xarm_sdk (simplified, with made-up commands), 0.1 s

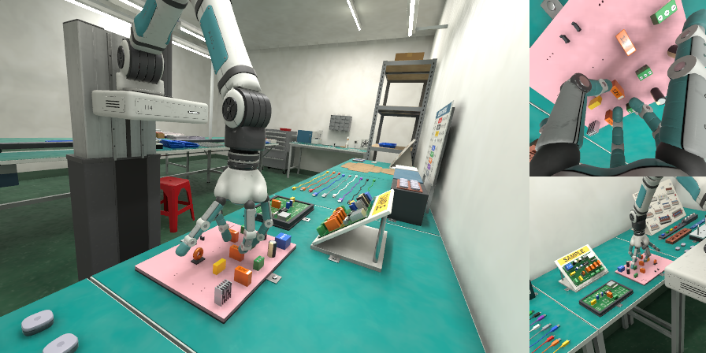R 602 -156 43, 0 1 -100, 100 0 0, 38, tips 0 -27 146, 110 -36 132, 16 22 146, -16 22 146, -113 -36 129. Base. Camera 850 -522 275, -47 86 -22, 86 50 9
arm.set_servo_cartesian([601.6, -156.4, 42.7, 179.9, -0.3, 90.2])
arm.set_gripper_position(207)
arm.move_thumb(0.0, -27.3, 146.4)
arm.move_index(110.2, -35.5, 131.7)
arm.move_middle(15.8, 22.0, 146.1)
arm.move_ring(-15.9, 22.2, 146.5)
arm.move_little(-112.6, -36.4, 129.5)
base.move(0.0, 0.0, 0.0)

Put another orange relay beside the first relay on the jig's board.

arm.set_servo_cartesian([601.6, -156.6, 40.3, 179.9, -0.3, 90.1])
arm.set_gripper_position(205)
arm.move_thumb(0.0, -26.7, 146.4)
arm.move_index(112.9, -36.5, 128.9)
arm.move_middle(15.5, 21.7, 146.1)
arm.move_ring(-15.6, 21.8, 146.5)
arm.move_little(-111.8, -36.6, 129.9)
